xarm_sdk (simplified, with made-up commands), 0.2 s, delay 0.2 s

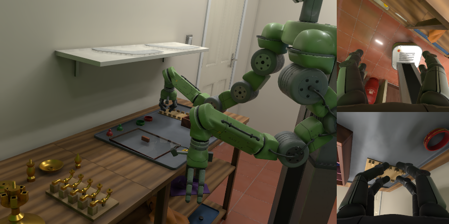R 486 -607 82, -2 -46 -89, 100 -2 -1, 14, tips 18 -15 147, 18 15 147, -18 15 146, -18 -15 147. L 363 217 86, 0 0 -100, 0 -100 0, 126, tips 18 74 147, 18 -74 147, -18 -74 147, -18 74 147. Base. Camera 470 1127 657, 1 -95 -33, -99 -4 11
right.set_servo_cartesian([486.4, -606.6, 82.4, -179.4, 27.4, 88.9])
right.set_gripper_position(97)
right.move_thumb(18.3, -15.2, 146.9)
right.move_index(18.4, 15.2, 146.6)
right.move_middle(-18.4, 15.0, 146.5)
right.move_ring(-18.4, -15.1, 146.7)
left.set_servo_cartesian([363.2, 216.9, 85.9, -179.9, 0.1, 0.0])
left.set_gripper_position(850)
left.move_thumb(18.4, 74.0, 146.6)
left.move_index(18.4, -74.1, 146.5)
left.move_middle(-18.4, -74.1, 146.5)
left.move_ring(-18.4, 74.1, 146.5)
base.move(0.0, 0.0, 0.0)

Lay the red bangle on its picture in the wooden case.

right.set_servo_cartesian([562.6, -582.8, 82.9, -179.7, 32.9, 80.0])
right.set_gripper_position(95)
right.move_index(18.4, 15.0, 146.7)
right.move_middle(-18.4, 14.6, 146.7)
right.move_ring(-18.4, -15.7, 146.7)
left.set_servo_cartesian([363.4, 216.8, 85.8, -179.9, 0.1, 0.0])
base.move(-0.1, -0.2, 0.0)
